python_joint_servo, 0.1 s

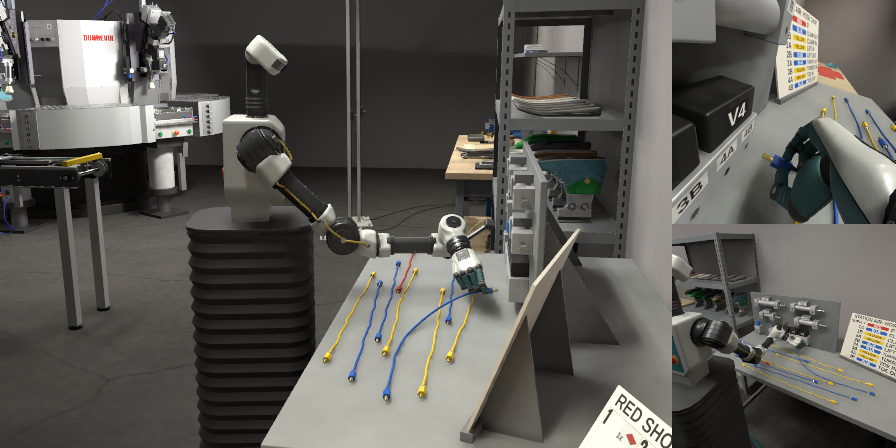R joints 39 -1 51 -57 -80 115, 615 -363 47, 38 -30 -87, -20 -95 24, 2, tips 19 34 106, 18 57 107, 6 45 62, -10 43 55, -22 42 50. Torso joints 373. Base. Camera 203 -2121 651, 1 97 -22, 100 -2 -1
arm.servo_j([0.688, -0.025, 0.888, -1.001, -1.392, 2.002])
arm.gripper.move(0.002)
arm.move_thumb(0.019, 0.034, 0.106)
arm.move_index(0.018, 0.057, 0.107)
arm.move_middle(0.006, 0.045, 0.062)
arm.move_ring(-0.010, 0.043, 0.055)
arm.move_little(-0.022, 0.042, 0.050)
torso.move(0.373)
base.move(0.000, 0.000, 0.000)

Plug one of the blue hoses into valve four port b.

arm.servo_j([0.694, -0.023, 0.875, -1.003, -1.382, 2.015])
arm.gripper.move(0.000)
arm.move_thumb(0.020, 0.043, 0.101)
arm.move_index(0.019, 0.050, 0.104)
arm.move_middle(0.006, 0.044, 0.062)
arm.move_ring(-0.011, 0.044, 0.055)
arm.move_little(-0.022, 0.042, 0.051)
